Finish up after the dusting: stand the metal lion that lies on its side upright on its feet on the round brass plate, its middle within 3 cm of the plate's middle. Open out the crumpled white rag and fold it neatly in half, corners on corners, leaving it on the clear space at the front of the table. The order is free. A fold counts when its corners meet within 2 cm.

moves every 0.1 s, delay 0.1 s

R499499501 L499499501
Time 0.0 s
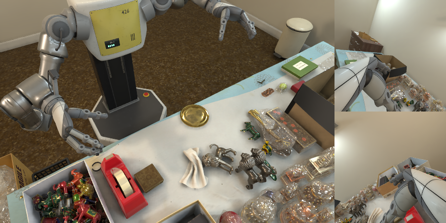C551 R450633340591541504505498400104t509490633i525612635m507613635r489613631e361685392 L565612436512550414401505489104t509510633i525388635m506387635r489387631e579600547

R499497501 L499497501
R499491501e501492500 L499491501e501493499
R500483501e501484501 L500483501e501485499
R500477501e501478499 L499477501e501479499
R499473501e501475495 L499473501e501479498
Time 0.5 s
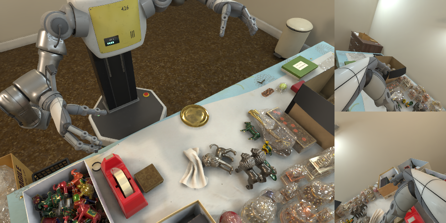C551 R451627341591541504505498400104t509490633i525612635m507613635r489613631e361678391 L565606436512550414401505489104t509510633i525388635m506387635r489387631e579594547

R499475500e501477497 L499475501e501481498
R499478500e500479500 L499478501e501481498
R499479501e500480501 L500479501e501480499
R499479501e500479500 L500478501e501480499
R499479501e501480500 L499478501e501480498
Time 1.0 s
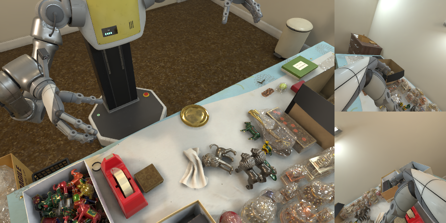C551 R450615341591541504505498400104t509490633i525612635m507613635r489613631e361668391 L565594436512550414401505489104t509510633i525388635m506387635r489387631e579585547

R499481501e501481501 L499480501e501481498
R500486501e500485505 L499486501e501484499
R500493501 L499493501e501492499
hold
R499499500
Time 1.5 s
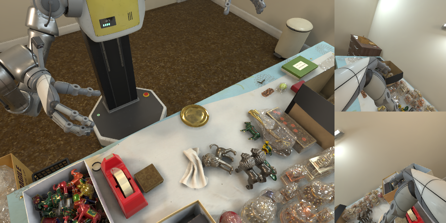C551 R450609341591541504505498400104t509490633i525612635m507613635r489613631e361660392 L565587436512550414401505489104t509510633i525388635m506387635r489387631e579575547

hold
hold
L499499501
Ri499500500m500493500r500499500
Ri496500500m499472494r499479500
Ri493500500m499446474r499445485
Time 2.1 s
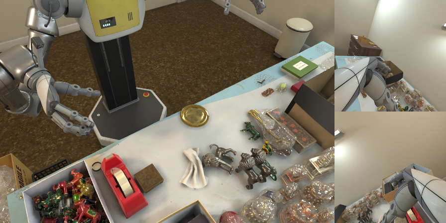C551 R450608340591541504505498400100t509490633i523612635m506601634r488607632e361660392 L565587436512550414401505489104t509510633i525388635m506387635r489387631e579575547

Ri493500499m500446451r500438458
Rm501469458r501458444
Ri498502499m501491478r502486459
Rm501498492
Rm500499495r501500495
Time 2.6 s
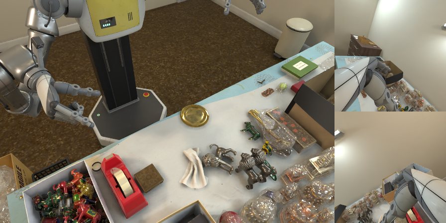C551 R450608341591541504505498400072t509490633i516608635m506548585r489543574e361660392 L565587436512550414401505489104t509510633i525388635m506387635r489387631e579575547

hold
R501499502500499499500m500500498
R504498505501498498500
R507496510503495497500e499497497
R511494515504492496500e495494495
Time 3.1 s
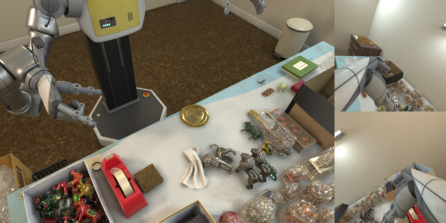C551 R453608343592539508509500400072t509490633i516609635m507547580r490543572e361659391 L565587436512550414401505489104t509510633i525388635m506387635r489387631e579575547

R515493519506490494500e496494495
R517491524509488492500e496494495
R518490528512486491500e495492494
R518488530515485490500e495491493
R516486531518484489500e494490493
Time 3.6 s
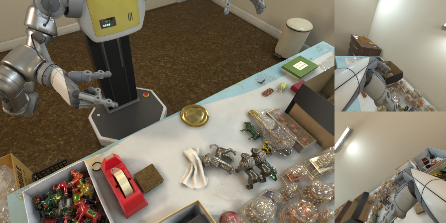C551 R462602357591521535533515407072t509490633i516609635m507547580r490543572e358655388 L565587436512550414401505489104t509510633i525388635m506387635r489387631e579576547

R514483532523483488500e494489493
R511479529528483488500e494488492
R508475523532484488500e494487491
R505471514538486488500e495487491
R503467504544488488500e496487492
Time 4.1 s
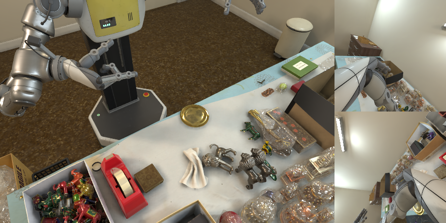C551 R468588372576474559563549440072t509490633i516609635m507547580r490543572e354648383 L565587436512550414401505489104t509510633i525388635m506387635r489387631e579576547

R501463492549489488500e498488492
R499460480555490489500e500488491
R498461467560490491500e503489491
R499466456564490491500e505489491
R500474448567489492500e505490491
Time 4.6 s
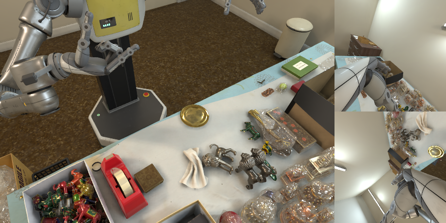C551 R468566356558419510579559518072t509490633i516609635m507547580r490543572e354640378 L565587436512550414401505489104t509510633i525388635m506387635r489387631e579575547

R503486443569488494500e506490491
R507499441570488495500e506489491
R510513441571488496500e506489491
R513525446571488497500e505490492
R516535453570490498500
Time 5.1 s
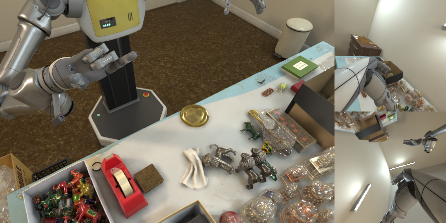C551 R473569321561458432568483571072t509490633i516609635m507547580r490543572e356633373 L565587436512550414401505489104t509510633i525388635m506387635r489387631e579576547

R517545460570492499500
R517551469569494499500
R517555478566496500500e509490492
R516557487564498502500e510490492
R514556496561500505500e510489492
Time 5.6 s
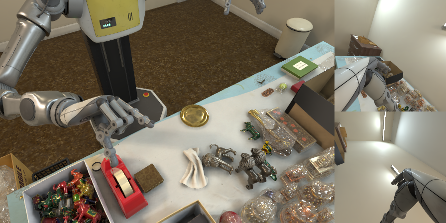C551 R483602305569547445562422510072t509490633i516609635m507547580r490543572e360627369 L565587436512550414401505489104t509510633i525388635m506387635r489387631e579576547

R511553504557502507500e511488492
R508550510553504509500e512488492
R505545514548505511500
R502539517541505512500
R499531518534505512500
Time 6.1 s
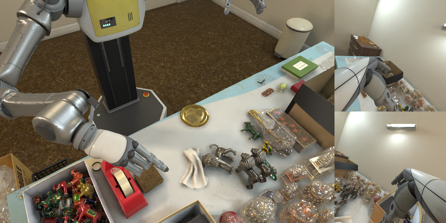C551 R487630313556583507570458442072t509490633i516609635m507547580r490543572e366622365 L565587436512550414401505489104t509510633i525388635m506387635r489387631e579575547

R497524517527504512500
R497518516522503511500
R497512514517502509500
R497509510512502506500
R498504507507501504500
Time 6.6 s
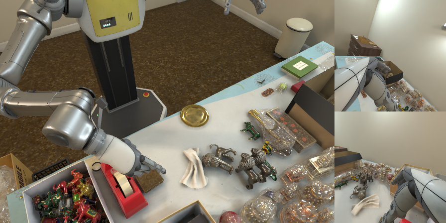C551 R485640322543582538570496429072t509490633i516609635m507547580r490543572e369619363 L565587436512550414401505489104t509510633i525388635m506387635r489387631e579575547

R498501504503500502500
R499500502501500501500
hold
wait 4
R498498501
hold
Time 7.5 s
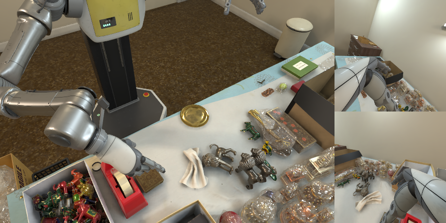C551 R485641323541582540570500428072t509490633i516609635m507547580r490543572e369618363 L565587436512550414401505489104t509510633i525388635m506387635r489387631e579575547

hold
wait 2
Lr500507501
Lr499535497
Li501500500r500564471
Lr500558450
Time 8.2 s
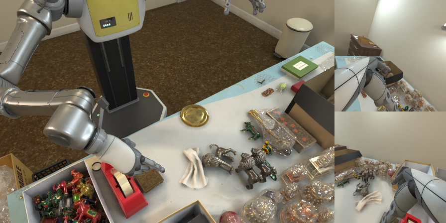C551 R485641323541582540570500428072t509490633i516609635m507547580r490543572e369618363 L565587436512550414401505489104t509510633i525388635m506387635r486429625e579575547

Lr503528448
hold
hold
Lr500500497
L498502498501502498500t501495501i500504501m500503500
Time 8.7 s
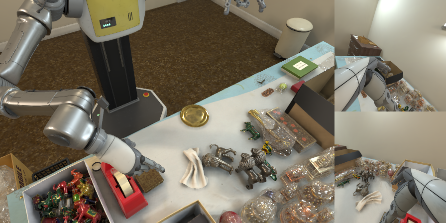C551 R485641323541582540570500428072t509490633i516609635m507547580r490543572e369618363 L565587436512550414401505489104t509510633i526388635m506387635r489457573e579575547

L495509490504505494500t501492501i500507501m500507500
L492518480508509490500t502490500i500509500m500509500
L490526470511514486500t502490500i500510500m500510500
L487531466513517484500t502490500i500510500m500510500
L485532465513518482500t502490500i500510500m500511500
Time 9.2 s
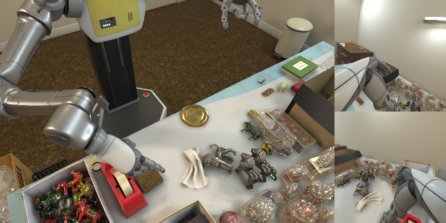C551 R485641323541582540570500428072t509490633i516609635m507547580r490543572e369618363 L560599423507562422404525512078t511495634i526402636m506401635r489457572e583586535

L485532464513518482500t501495500i500508500m500505500
L486533464513517482500t501496500i500503500m500505500
L485533463514518482500t500499500m500501500
L485533463514518482500t501487499i499505499m500507499r500500498
L485533464513518482500t500499500i500501500m500502500r500500499
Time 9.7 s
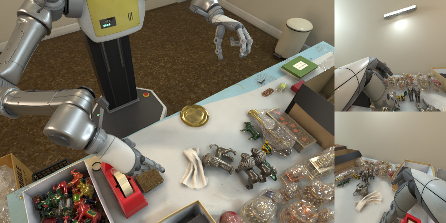C551 R485641323541582540570500428072t509490633i516609635m507547580r490543572e369618363 L553618403507579439428546551060t513486634i525410636m506409635r489457571e585597516

L485532464513518482500t500491500i500505500m500506500r500500499
L485532464513518483500t499505500i500499500m500499500r500500501
L485533464514518483500
L485534464514518482500
L485534463513518482500i500499500
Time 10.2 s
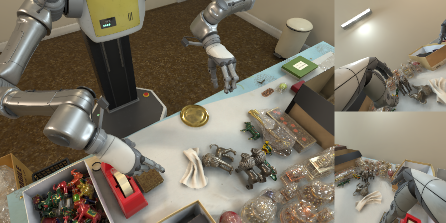C551 R485641323541582540570500428072t509490633i516609635m507547580r490543572e369618363 L545638383518588457467547582060t512487634i525411635m506411635r489457571e582601495

L484533464513517483500
L484533464513517483500
L484534464513518483500
L485534464514518482500
L485534464514518482500
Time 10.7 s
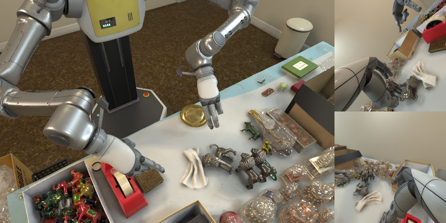C551 R485641323541582540570500428072t509490633i516609635m507547580r490543572e369618363 L537657363537588472511526596061t512487634i525411635m506410635r489457572e574601471

L484534464513518483500e471492451
L485530468512516485500e468484452
L489523476509512488500e471481461
L494513485505508492500e478485473
L498505494e490495489
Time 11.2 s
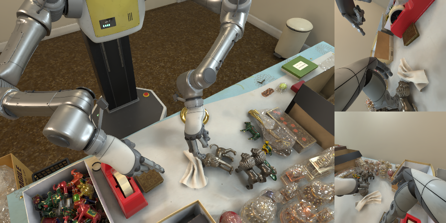C551 R484641323541582540570500428072t509490633i516609635m507547580r490543572e369619363 L531672348553582477539500592061t512487634i525411635m506410635r489457572e559593448

hold
R501498502 L501499502500500501500
hold
hold
hold
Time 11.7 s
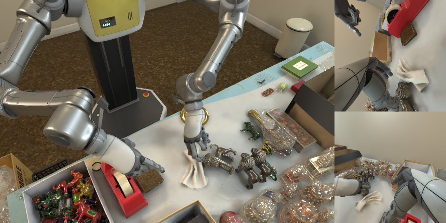C551 R485641323541582540570500428072t509490633i516609635m507547580r490543572e369618363 L531672348553582477540500592061t512487634i525411635m506410635r489457572e558593448

L500498502
L500498503
hold
hold
L502504500500499500500
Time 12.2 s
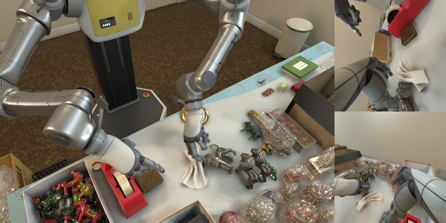C551 R485641323541582540570500428072t509490633i516609635m507547580r490543572e369618363 L531672348553582477540500592061t512487634i525411635m506410635r489457572e559593448

L504511499e495502495
L507518498500498500500e491501491
L509520496500497500500e488502488
L509518497e489503489
Re502499499 L508515498500499500500e493505494
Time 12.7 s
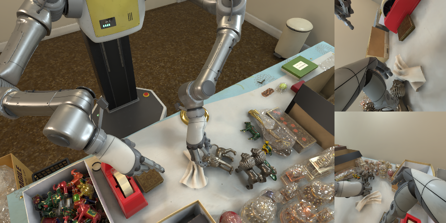C551 R485641323541582540570500428072t509490633i516609635m507547580r490543572e369618363 L534681346554582479536500593061t512487634i525411635m506410635r489457572e555593445

L507511499
L506510500
L505509500
L504506500
hold
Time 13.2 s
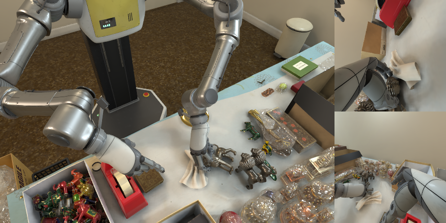C551 R485641323541582540570500428072t509490633i516609635m507547580r490543572e369618363 L538687345554582480536500593061t512487634i525411635m506410635r489457572e553597443

L501500501
L500499501t500498500i500502500m500501500
Lt501495500i500505500m500504500
hold
Lt501495500i500505500m500504500
Li500505500m500504500
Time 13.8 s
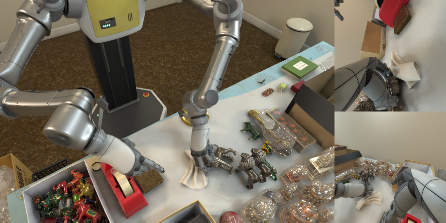C551 R485641323541582540570500428072t509490633i516609635m507547580r490543572e369618363 L538687345554582480536500593052t513483634i525415635m506414635r489457572e553597443

Lt500501500i500505500m500504500
Li501500500m500504500
Lt500493500i500503500m500502500r500500499
Lt502477496i499510498m500509498r500500497
Lt503464491i498518496m500516495
Lt504461488i498520495m500519494r500500497
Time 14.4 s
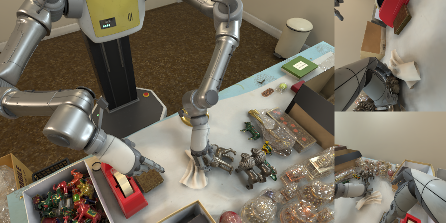C551 R485641323541582540570500428072t509490633i516609635m507547580r490543572e369618363 L538687345554582480536500593045t514480634i526420635m506418635r489457570e553597443

Lt504461488i498520495r500500497
Lt504461487m500519494r500500497
Lt504461487i497520495r500499497
Lt504464487i497519495m500518494r500499497
Lt504463487r500499497
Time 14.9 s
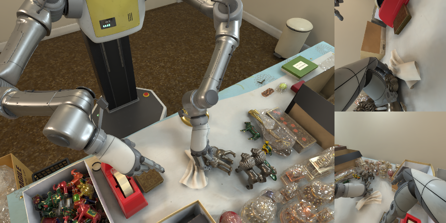C551 R485641323541582540570500428072t509490633i516609635m507547580r490543572e369618363 L538687345554582480536499593036t514475633i527424635m507421634r489456565e553597443

Rt501504501i500499500 L500498502t504463487i497519495m499519494r500499497
R503501502t501507501i500496500 L500491502t504462487i497520495
R506504502t502509501i500494500 L500483502499500501500t504462486r500499498
R509508502t502510500i500494499 L500473501t504462486m500520494r500499499
R512510502t502510500 L500465502500499501500t504462487r500499499
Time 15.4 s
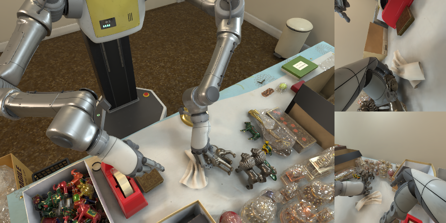C551 R487643323541582540570500428056t510500634i516599638m507547580r490543572e371619363 L538681345553582479536500593035t514475634i527427635m506421635r489454561e555592444

R513511502t502509500 L500459505500498503500t504462486
R513511502t502509500i500497499 L500461509499497506500t504462486
R512511502t502510500i500493500 L501471514499494510500t504462486
R513511502t502509500i500490500 L501481519499492514500t504462486
R513511502t502509500i500490500 L501489521499491516500t504462486
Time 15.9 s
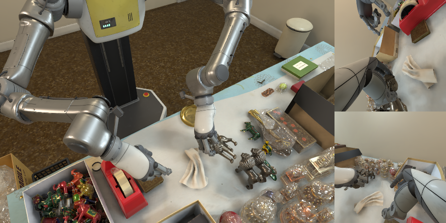C551 R494650323541582540570500429037t513516634i517591636m507547580r490543572e377623363 L538665350542589482527507596035t514475634i527427635m506421635r489454560e562582452

R513511502t502508500i500490500 L501493521499491516500t504462487
R511511501t501507500i500490500 L500493521500491516500t504462486
R511510501t501507500i500489500 L500493522500491517500t504462486
R510509502t500505499i501491499m500500499r500501499 L501493522499491517500t504462486
R509508502t500498500i500499500m500501500r500501500 L501494522499491516500t504462486
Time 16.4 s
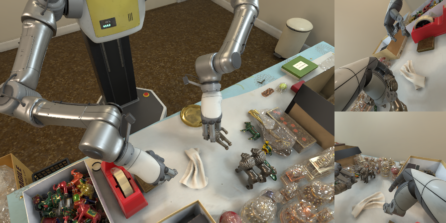C551 R500657323541582540570500429017t515527634i517574635m507547580r490543571e384626364 L537662361515598485507514599035t514475634i527427635m506421635r489454560e571583465

R508509502t500499500i499499500m500500501 L500494522499491516500t504462486
R508509502t500503499i500496499m500500501 L500494521499491517500t504462486
R508509501t501518496i502482495m500500497r500500497 L500495521499491517500t504462486
R508509501t500501500i499500500m500500499r500499500 L500495521499491516500t504462486
R508509502t500504500i500496500m500500499r500500499 L500494522499491516500t504462486
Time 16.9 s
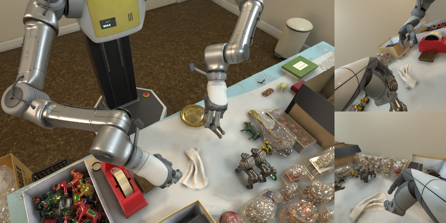C551 R505662323541582540570500428004t516535632i518564633m507547578r490544570e389629365 L536660373486598483485515598035t514475634i527427635m506421635r489454560e578586479

R508509502t499492502i499509502m500500502r500500501 L500494522499491516500t504462486
R508509501 L500495522500491516500t504462486
R508509501i499506501 L499496522500491516500t504462486
R507509501 L499501525499491516500t504462486
R507509501 L499505528499492516500t504462486
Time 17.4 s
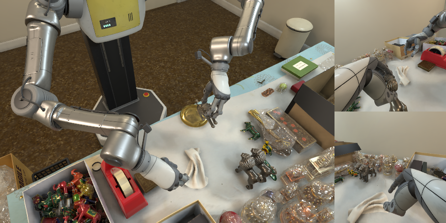C551 R510668323541582540570500428016t515528634i516573635m507547580r490544571e394631366 L535658385461589477464509593035t514475634i527427635m506421635r489454560e583590495

R508509502 L498510530499492515500t504462486
R507509501 L498514530499493514500t504462486
R506507501 L498513525499495511500t504462486
R504504501 L498509517500496507500t504462486
R501502500 L497504509t504462486
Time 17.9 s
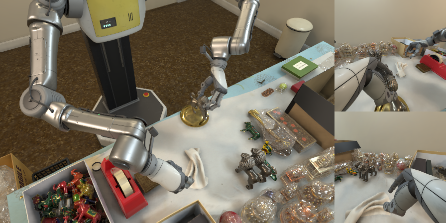C551 R514672324541582540570500428016t515528634i516573635m507547580r490544571e398633367 L535664397446578470453501588035t514475634i527427635m506421635r489454560e585596508

R499500500 L497500503500500501500t504462486
Lt504462486
L499498501t504462486
Lt504462486
Lt504462486
L498498500t504462486
L497498500t504462486
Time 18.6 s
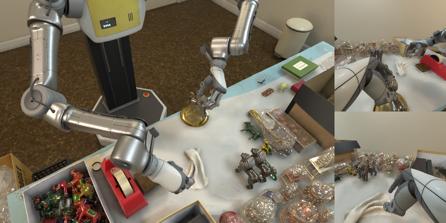C551 R514673324541582540570500428016t515528634i516573635m507547580r490544571e399633367 L534665398444577469452500588035t514475634i527427635m506421635r489454560e585597510

Lt504462486
Lt504462486
Lt504462486
Lt504462486
L498500501500500501500t504462486
L499502501501500504500t504462486
L499504501501500505500t504462487
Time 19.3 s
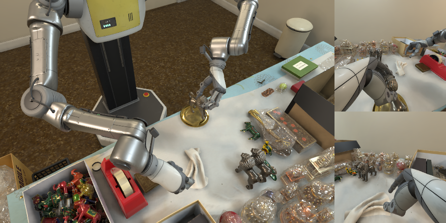C551 R514673324541582540570500428016t515528634i516573635m507547580r490544571e399633367 L534665398443576470452499588035t514475634i527427635m506421635r489454560e585597510

L499504500500499505500t504462486
L499504501500499506500t504462486
L499504501501500506500t504462486
L500504500500500504500t504462486
L499504500t504462487
